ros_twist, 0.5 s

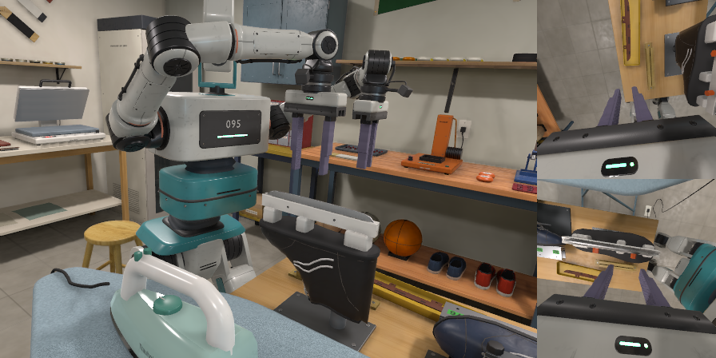R 404 27 338, 0 0 -100, -98 -21 0, 60. L 400 255 321, 0 -1 -100, 21 -98 0, 26. Base. Camera 930 -586 517, -71 66 -26, 67 74 5

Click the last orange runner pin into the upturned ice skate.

right_twist: {linear: {x: 0.000, y: 0.001, z: 0.005}, angular: {x: 0.00, y: 0.00, z: 0.00}}
right_gripper: {position: 0.060}
left_twist: {linear: {x: 0.000, y: 0.000, z: 0.000}, angular: {x: 0.00, y: 0.00, z: 0.00}}
left_gripper: {position: 0.026}
cmd_vel: {linear: {x: 0.000, y: 0.000}, angular: {z: 0.000}}
